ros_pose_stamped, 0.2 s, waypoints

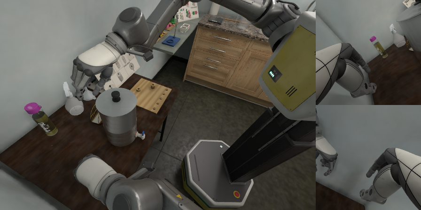R 798 127 410, 38 21 -90, 49 78 39, 20, tips 14 25 134, 17 76 136, 7 47 80, -11 44 71. L 781 281 223, 32 -19 -93, -80 46 -38, 16, tips 15 -28 134, 16 -74 135, 7 -46 80, -11 -44 71. Base. Camera 624 433 710, -6 -68 -73, -100 0 9
right_pose: {position: {x: 0.7975, y: 0.1272, z: 0.4096}, orientation: {x: 0.288, y: 0.932, z: 0.160, w: 0.154}}
right_gripper: {position: 0.0200}
right_thumb: {thumb_x: 0.0144, thumb_y: 0.0253, thumb_z: 0.1339}
right_index: {index_x: 0.0165, index_y: 0.0759, index_z: 0.1355}
right_middle: {middle_x: 0.0067, middle_y: 0.0471, middle_z: 0.0801}
right_ring: {ring_x: -0.0108, ring_y: 0.0437, ring_z: 0.0711}
left_pose: {position: {x: 0.7809, y: 0.2810, z: 0.2229}, orientation: {x: -0.491, y: 0.850, z: -0.166, w: 0.095}}
left_gripper: {position: 0.0162}
left_thumb: {thumb_x: 0.0148, thumb_y: -0.0280, thumb_z: 0.1343}
left_index: {index_x: 0.0164, index_y: -0.0742, index_z: 0.1352}
left_middle: {middle_x: 0.0072, middle_y: -0.0464, middle_z: 0.0796}
left_ring: {ring_x: -0.0109, ring_y: -0.0436, ring_z: 0.0713}
base: {forward: 0.0000, left: 0.0000, turn_left: 0.000}

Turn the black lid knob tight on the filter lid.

right_pose: {position: {x: 0.8062, y: 0.1202, z: 0.3986}, orientation: {x: 0.307, y: 0.927, z: 0.126, w: 0.173}}
right_gripper: {position: 0.0202}
right_thumb: {thumb_x: 0.0146, thumb_y: 0.0253, thumb_z: 0.1339}
right_index: {index_x: 0.0170, index_y: 0.0752, index_z: 0.1355}
right_middle: {middle_x: 0.0065, middle_y: 0.0475, middle_z: 0.0796}
right_ring: {ring_x: -0.0109, ring_y: 0.0437, ring_z: 0.0712}
left_pose: {position: {x: 0.7808, y: 0.2809, z: 0.2231}, orientation: {x: -0.491, y: 0.850, z: -0.166, w: 0.095}}
left_gripper: {position: 0.0164}
left_thumb: {thumb_x: 0.0145, thumb_y: -0.0274, thumb_z: 0.1345}
left_index: {index_x: 0.0162, index_y: -0.0738, index_z: 0.1352}
left_middle: {middle_x: 0.0071, middle_y: -0.0466, middle_z: 0.0797}
left_ring: {ring_x: -0.0110, ring_y: -0.0430, ring_z: 0.0707}
base: {forward: -0.0001, left: 0.0000, turn_left: 0.000}
